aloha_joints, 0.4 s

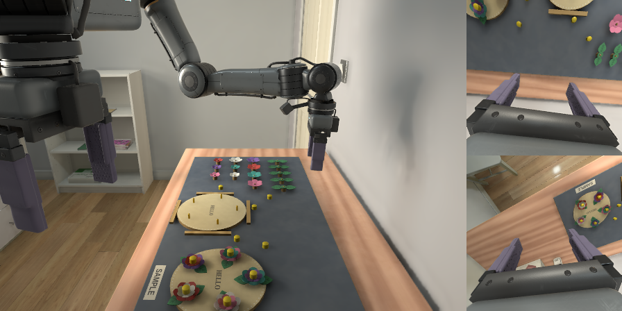R joints -24 102 9 126 -72 0 130, 326 -430 374, 0 0 -100, 0 100 0, 94. L joints 24 -7 -7 74 -3 -100 21, 556 130 216, -3 -4 -100, -15 99 -4, 94. Torso joints 747. Base. Camera 580 -662 530, -28 89 -37, 96 29 -1
[0.422, -0.121, -0.126, 1.291, -0.051, -1.746, 0.361, 1.00, -0.413, 1.779, 0.160, 2.203, -1.248, 0.004, 2.263, 1.00, 0.747, 0.000, 0.000, 0.000]

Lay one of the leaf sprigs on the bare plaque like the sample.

[0.198, 0.030, 0.144, 1.339, -0.277, -1.546, 0.381, 1.00, -0.415, 1.780, 0.160, 2.201, -1.247, 0.002, 2.262, 1.00, 0.748, 0.000, 0.000, 0.000]
